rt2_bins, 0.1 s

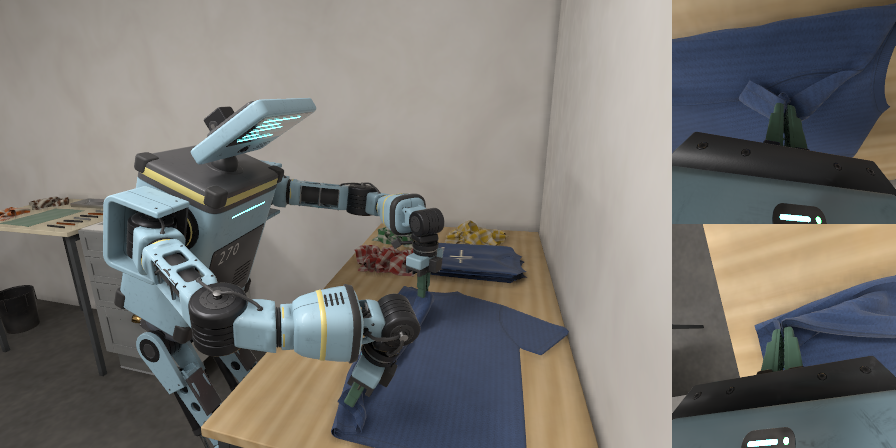R 527 -292 879, -44 1 -90, 2 100 0, 4. L 605 132 916, -4 3 -100, 43 90 1, 4. Base. Camera 754 -949 1448, -33 90 -29, 94 33 -5

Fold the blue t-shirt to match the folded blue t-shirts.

0 124 128 131 129 130 128 252 121 128 135 129 130 130 251 128 128 128
